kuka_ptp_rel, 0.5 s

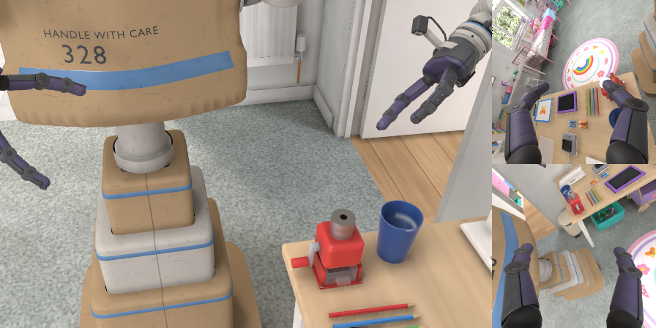R joints 81 51 -48 137 -66 21 -142, 285 -91 329, 0 76 -65, 86 -33 -39, 126, tips 0 -74 146, 0 74 147. L joints 79 110 -75 114 -40 51 104, 315 399 313, 44 -77 -47, -77 -5 -64, 86, tips 0 54 146, 0 -48 147. Torso joints 446. Camera 886 60 737, -76 14 -63, 18 98 0

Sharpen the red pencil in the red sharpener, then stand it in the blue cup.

R: PTP_REL {A1 0.01, A2 0.12, A3 0.11, A4 0.27, A5 0.08, A6 0.01, A7 0.21}
L: PTP_REL {A1 -1.86, A2 -28.64, A3 -5.33, A4 -24.09, A5 -10.35, A6 6.11, A7 -37.57}
L: GRIP(50.9)
L: SET_thumb({thumb_x 0.0, thumb_y -12.0, thumb_z -7.1})
L: SET_index({index_x 0.0, index_y 18.3, index_z -15.0})
